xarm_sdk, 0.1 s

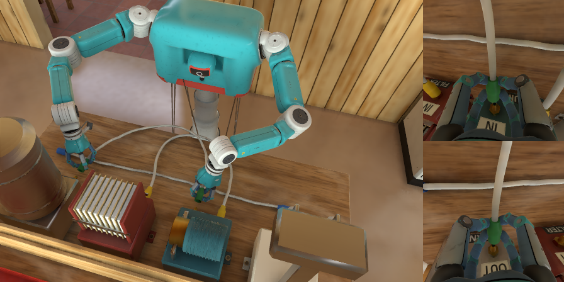R 589 -298 66, 21 13 -97, 68 70 24, 24, tips 0 -14 120, 18 0 122, 0 23 122, -19 0 122. L 585 140 67, 23 -24 -94, -67 67 -33, 24, tips 0 16 121, 17 0 121, 0 -22 123, -21 0 122. Base. Camera 1088 268 1011, -61 -13 -78, -26 96 5
right.set_servo_cartesian([589.1, -297.8, 66.4, 166.1, 3.4, 135.1])
right.set_gripper_position(160)
right.move_thumb(0.0, -14.2, 119.9)
right.move_index(18.1, 0.0, 121.9)
right.move_middle(0.0, 22.9, 122.2)
right.move_ring(-18.6, 0.0, 122.0)
left.set_servo_cartesian([584.8, 139.8, 66.6, -160.5, -0.5, -135.1])
left.set_gripper_position(161)
left.move_thumb(0.0, 15.5, 120.9)
left.move_index(17.2, 0.0, 121.4)
left.move_middle(0.0, -21.8, 122.5)
left.move_ring(-21.1, 0.0, 122.4)
base.move(0.0, 0.0, 0.0)

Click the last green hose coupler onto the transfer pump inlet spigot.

right.set_servo_cartesian([603.5, -299.2, 66.7, 166.3, 3.2, 135.2])
right.set_gripper_position(60)
right.move_thumb(0.0, 15.8, 94.9)
right.move_index(-27.8, 2.0, 67.9)
right.move_middle(0.0, -25.0, 68.2)
right.move_ring(27.4, 2.0, 70.0)
left.set_servo_cartesian([600.1, 142.0, 66.9, -160.5, -0.3, -135.0])
left.set_gripper_position(62)
left.move_thumb(-1.0, -18.5, 91.8)
left.move_index(-26.8, -1.0, 73.4)
left.move_middle(-1.0, 26.2, 67.5)
left.move_ring(26.9, -1.0, 66.4)
